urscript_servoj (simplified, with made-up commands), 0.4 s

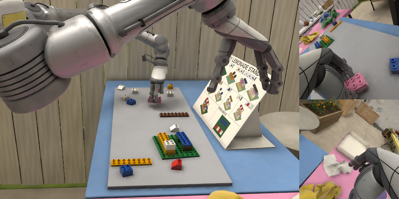R joints 62 73 -31 82 -107 81 -161, 689 -399 351, 0 0 -100, 100 0 0, 104, tips 9 -10 133, 25 112 135, 7 113 135, -11 113 131. L joints 66 70 -80 85 131 -65 -88, 596 369 56, 0 1 -100, 20 98 1, 25, tips 15 -29 134, 26 -71 135, 7 -71 135, -11 -43 65. Torso joints 697. Base. Camera 447 -998 538, 8 94 -34, 100 -8 2
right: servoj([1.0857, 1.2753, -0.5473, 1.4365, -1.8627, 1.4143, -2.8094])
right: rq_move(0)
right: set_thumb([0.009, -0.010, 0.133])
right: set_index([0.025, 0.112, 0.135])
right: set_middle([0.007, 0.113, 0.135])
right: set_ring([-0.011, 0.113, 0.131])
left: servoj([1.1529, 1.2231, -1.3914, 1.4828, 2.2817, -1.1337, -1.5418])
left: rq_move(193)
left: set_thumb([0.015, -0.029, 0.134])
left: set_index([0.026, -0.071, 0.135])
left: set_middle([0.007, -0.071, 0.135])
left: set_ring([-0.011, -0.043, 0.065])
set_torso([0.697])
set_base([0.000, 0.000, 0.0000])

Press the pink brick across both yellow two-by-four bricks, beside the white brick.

left: servoj([1.3180, 1.2627, -1.6337, 1.8781, 1.9921, -0.5651, -0.7220])
left: rq_move(229)
left: set_thumb([0.018, -0.064, 0.121])
left: set_index([0.023, -0.054, 0.129])
left: set_middle([0.006, -0.054, 0.128])
left: set_ring([-0.011, -0.045, 0.061])
set_base([0.000, 0.000, 0.0002])
